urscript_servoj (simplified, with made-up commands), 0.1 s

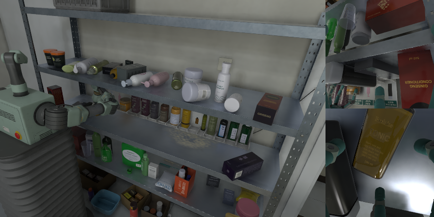R joints 77 7 -69 76 104 -108 -141, 582 57 1038, 16 23 -96, -47 -84 -28, 104, tips 0 -60 147, 52 30 147, -51 30 147. L joints -47 66 50 139 102 -83 -34, 326 395 1026, 46 -25 -85, 2 96 -27, 142, tips 0 82 147, 71 -41 147, -71 -41 147. Torso joints 453. Base. Camera -483 -1029 1766, 81 39 -44, 45 -89 5
right: servoj([1.3416, 0.1187, -1.2114, 1.3347, 1.8095, -1.8807, -2.4679])
right: rq_move(69)
right: set_thumb([0.000, -0.060, 0.147])
right: set_index([0.052, 0.030, 0.147])
right: set_middle([-0.051, 0.030, 0.147])
left: servoj([-0.8263, 1.1557, 0.8683, 2.4224, 1.7792, -1.4484, -0.5866])
left: rq_move(0)
left: set_thumb([0.000, 0.082, 0.147])
left: set_index([0.071, -0.041, 0.147])
left: set_middle([-0.071, -0.041, 0.147])
set_torso([0.453])
set_base([0.000, 0.000, 0.0000])

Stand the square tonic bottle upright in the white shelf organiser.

right: servoj([1.3462, 0.0956, -1.2084, 1.2621, 1.8189, -1.9001, -2.5620])
right: rq_move(68)
right: set_middle([-0.052, 0.030, 0.147])
set_base([0.000, 0.000, 0.0001])
